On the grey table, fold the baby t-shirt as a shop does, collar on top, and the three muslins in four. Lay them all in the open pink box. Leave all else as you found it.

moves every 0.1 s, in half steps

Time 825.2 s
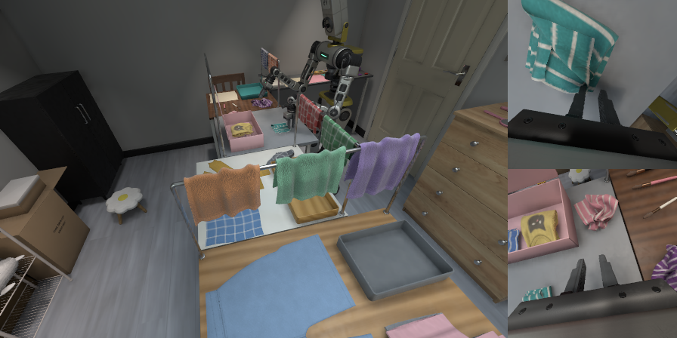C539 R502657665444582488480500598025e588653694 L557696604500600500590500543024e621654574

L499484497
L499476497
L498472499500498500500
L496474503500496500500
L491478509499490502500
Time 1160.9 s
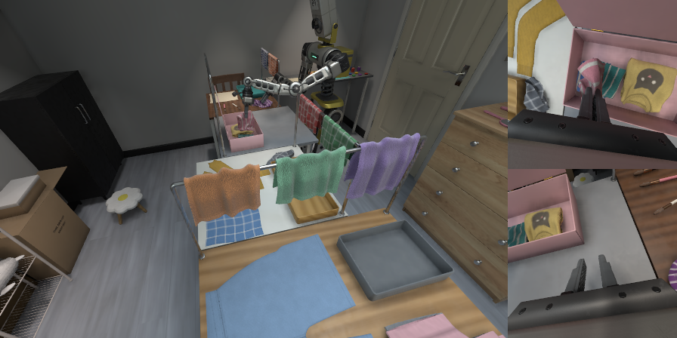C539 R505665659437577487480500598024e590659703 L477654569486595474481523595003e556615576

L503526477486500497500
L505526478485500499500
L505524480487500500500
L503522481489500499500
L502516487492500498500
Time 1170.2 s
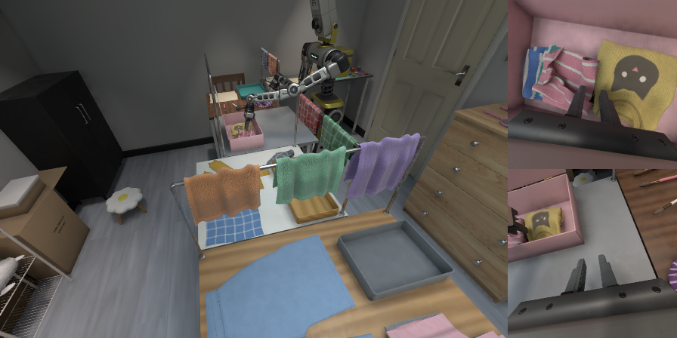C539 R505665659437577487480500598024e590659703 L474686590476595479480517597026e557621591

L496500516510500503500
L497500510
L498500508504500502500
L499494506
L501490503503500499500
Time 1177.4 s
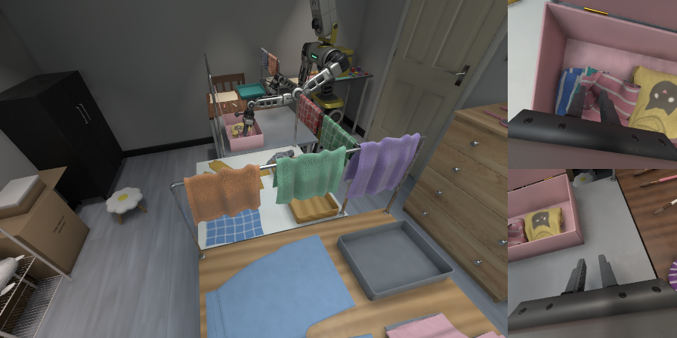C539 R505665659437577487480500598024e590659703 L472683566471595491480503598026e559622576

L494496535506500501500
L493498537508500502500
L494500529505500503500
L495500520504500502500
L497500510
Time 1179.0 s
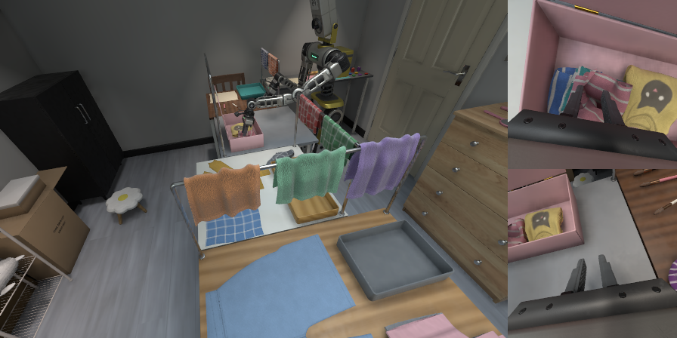C539 R505665659437577487480500598024e590659703 L471683568468595495480498598034e560623576

L501508485
L500510487498500499500
L501516489
L502520492497500501500
L500520496
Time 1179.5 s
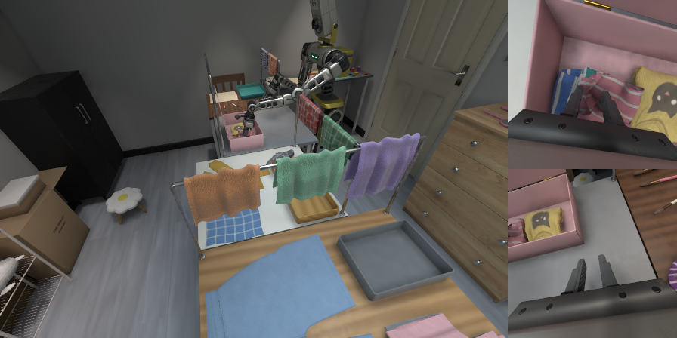C539 R505665659437577487480500598024e590659703 L471687565468595494480500598034e559622575

L498520499498500499500
L497518501
L500516500
L501512498
L500506500
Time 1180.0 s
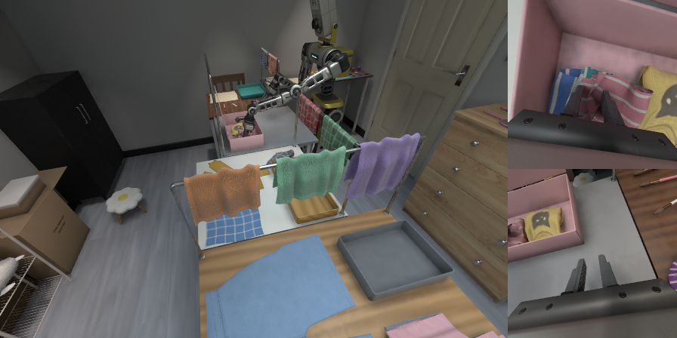C539 R505665659437577487480500598024e590659703 L471691564469595493480500598034e557618577

hold
hold
hold
L500502500500500500497
hold
hold
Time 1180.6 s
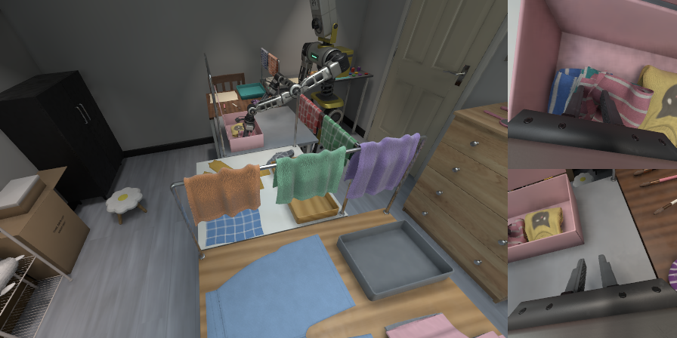C539 R505665659437577487480500598024e590659703 L471692565469595493480500598031e556617578

L500500500500500500497
hold
L500500500500500500497
hold
L500500500500500500497
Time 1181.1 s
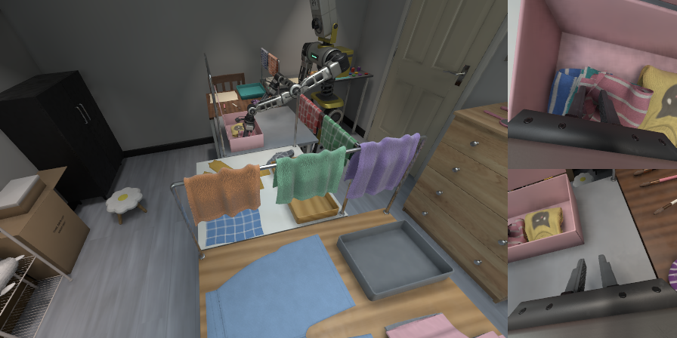C539 R505665659437577487480500598024e590659703 L471692565469595493480500598022e556617578

hold
L500500500500500500497
hold
L500500500500500500497
hold
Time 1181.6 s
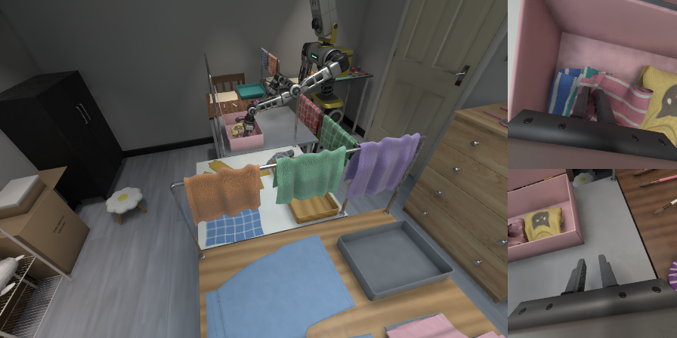C539 R505665659437577487480500598024e590659703 L471692565469595493480500598016e556617578

L500500500500500500497
hold
L500500500500500500497
hold
L500500500500500500497
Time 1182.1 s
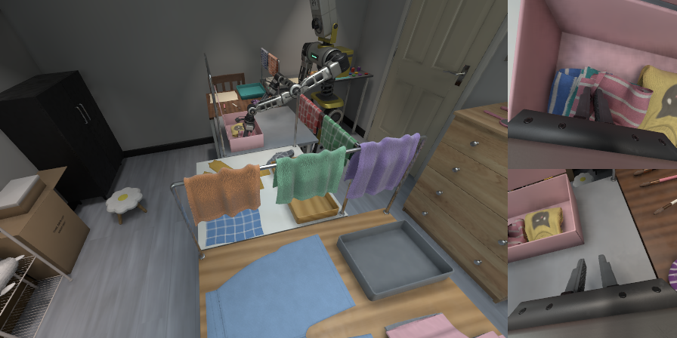C539 R505665659437577487480500598024e590659703 L471692565469595493480500598003e556617578

hold
L500500500500500500497
hold
hold
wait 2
L500500500500500500507
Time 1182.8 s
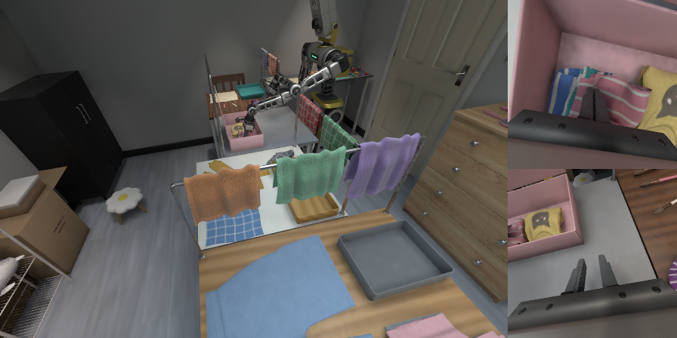C539 R505665659437577487480500598024e590659703 L471692565469595493480500598002e556617578

hold
hold
L500502500
hold
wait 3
L501500498
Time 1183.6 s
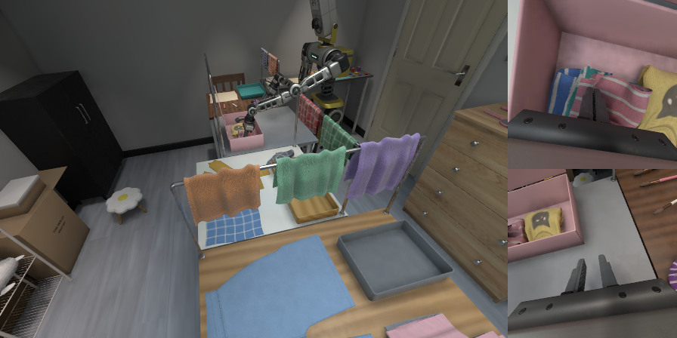C539 R505665659437577487480500598024e590659703 L471692565469595493480500598002e556617578

hold
L503498495498500499500
L502496492496500498500
L503496490496500498500
L505496491496500498500
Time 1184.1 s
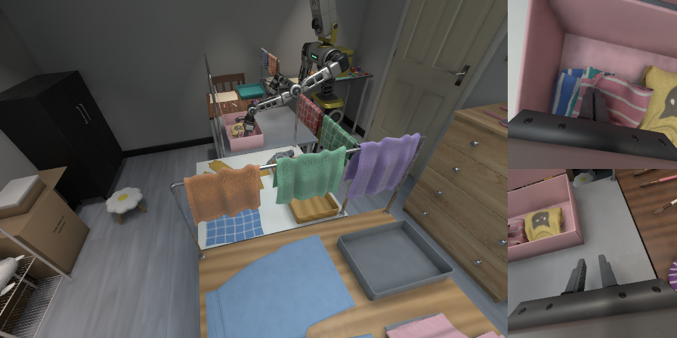C539 R505665659437577487480500598024e590659703 L471691563470595492480502598002e556618577

L505500489496500498500
L505502491496500500500
L505500491496500500500
L506500492496500498500
L506500492496500498500
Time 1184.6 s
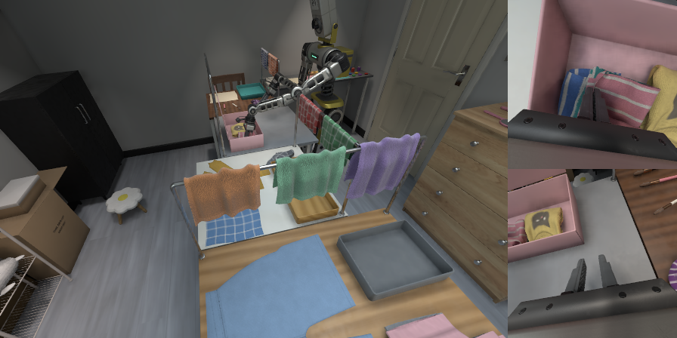C539 R505665659437577487480500598024e590659703 L473691561471595488480506598002e558621576

L506500492495500497500
L505500494
hold
hold
hold
L500500500500500500518
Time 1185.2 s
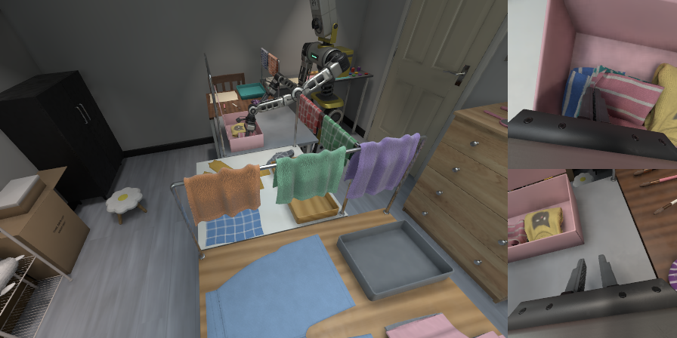C539 R505665659437577487480500598024e590659703 L474691559472595486480509598002e559622575

hold
hold
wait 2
L500498500
hold
L501498498
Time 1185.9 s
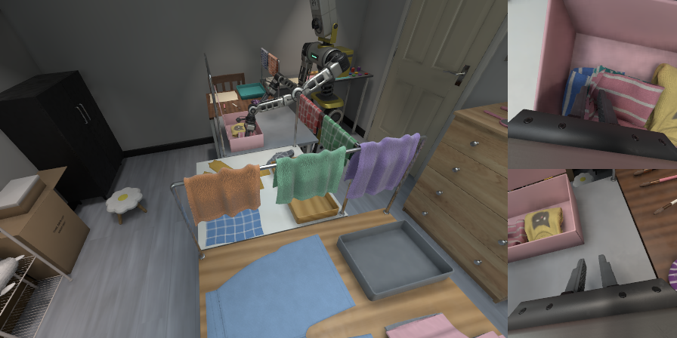C539 R505665659437577487480500598024e590659703 L474691559472595486480509598020e559622575

L500496500
L502492501
L502486501
L502476501
L503466504501498498500
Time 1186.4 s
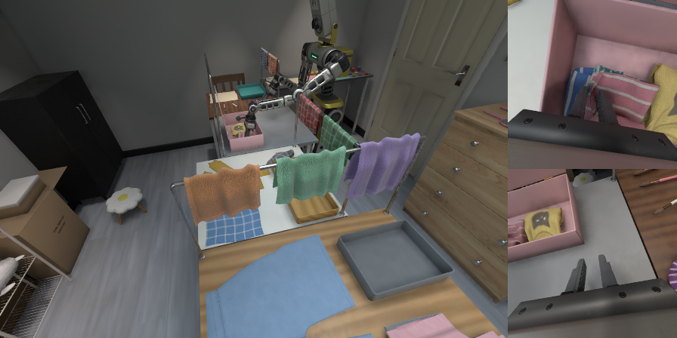C539 R505665659437577487480500598024e590659703 L474687559472595486480509598020e561624574

L505460507
L506456510
L506456514
L506456519502500501500
L506458523504500500500
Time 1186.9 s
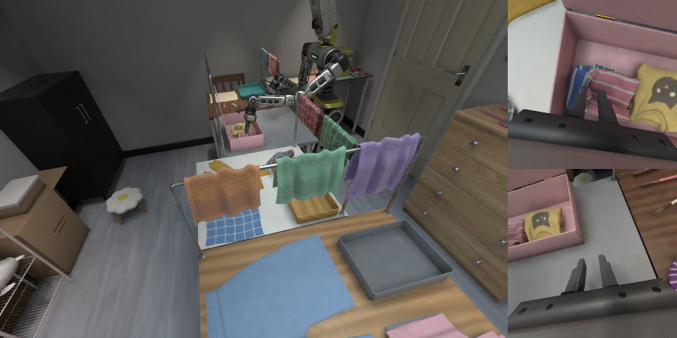C539 R505665659437577487480500598024e590659703 L476675563472595486479508598020e563627572

L508460524504500500500
L507462526
L509466527504500502500
L510466530
L513468531504500502500
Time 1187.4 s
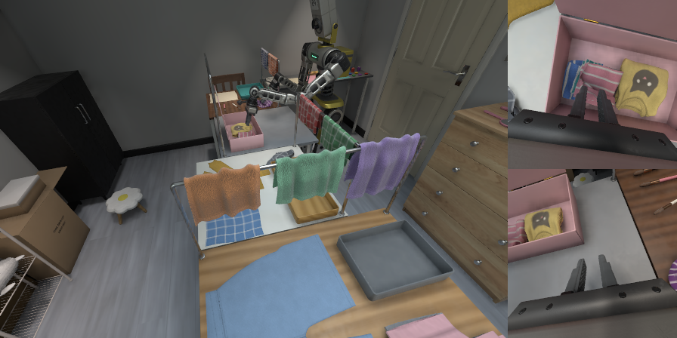C539 R505665659437577487480500598024e590659703 L478665570471595490479505598020e564629573

L511470535
L512474533502502501500
L511478530502502501500
L509484522502500501500
L506490514
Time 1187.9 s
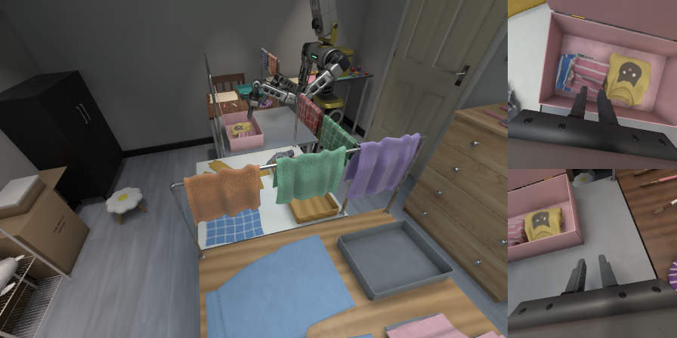C539 R505665659437577487480500598024e590659703 L481658579470595492480502598020e565631575

L503496508
hold
hold
hold
L504496502501500503540
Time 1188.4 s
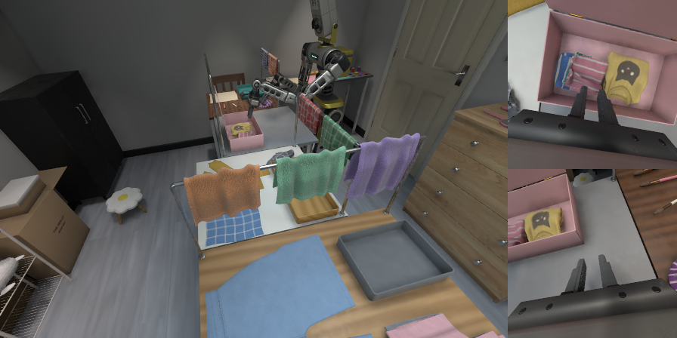C539 R505665659437577487480500598024e590659703 L482657580470595492480502598020e565631576

L509492505500500504500
L520488510498500508500
L526484515497500510500
L532482516498500513500
L537484516498500513500
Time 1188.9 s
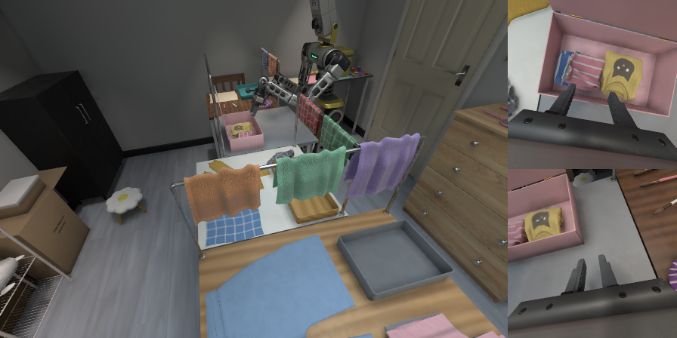C539 R505665659437577487480500598024e590659703 L489653583461591490480502598060e571637575

L537488516496500512500
L537490516497500510500
L537492514499500511500
L538492513499500511500
L540494514500500509500
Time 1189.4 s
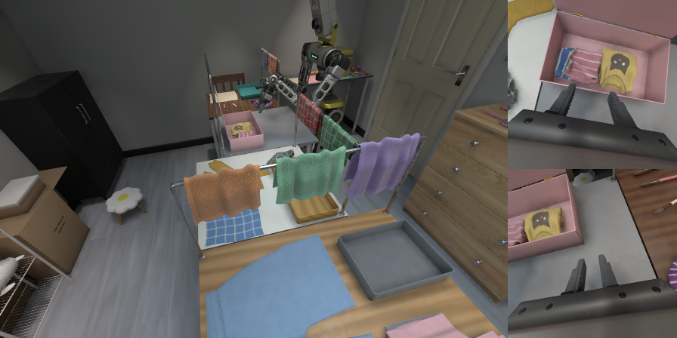C539 R505665659437577487480500598024e590659703 L499650587451586489480501598060e580645575

L540496514501500507500e534518490
L539498511499500506500e532516489
L536498509499500506500
L528500507
L515500505
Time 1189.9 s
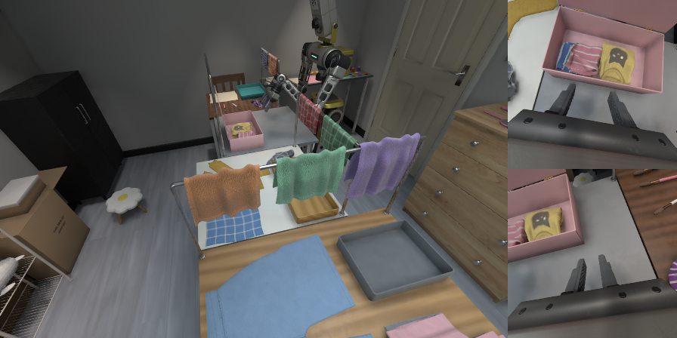C539 R506665659437577487480500598024e590659703 L509650590447584488480501598060e589649573

L505500503500500500500
hold
hold
hold
hold
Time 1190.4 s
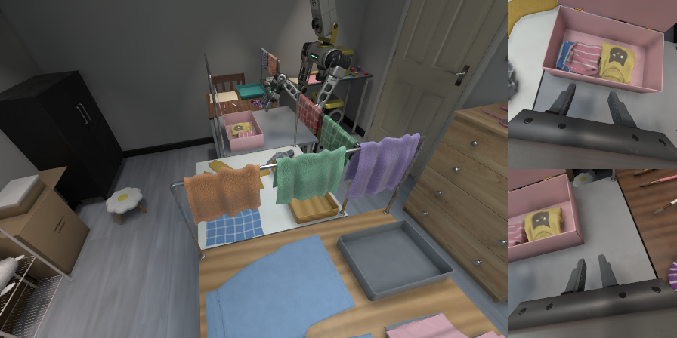C539 R505665659437577487480500598024e590659703 L509650590447584488480501598060e589649573

hold
hold
hold
hold
hold
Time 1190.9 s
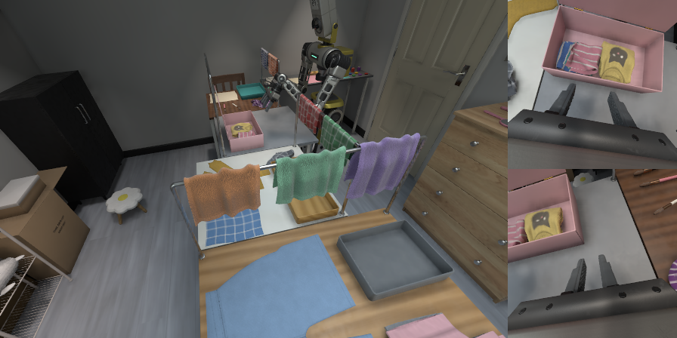C539 R505665659437577487480500598024e590659703 L509650590447584488480501598060e589649573

done
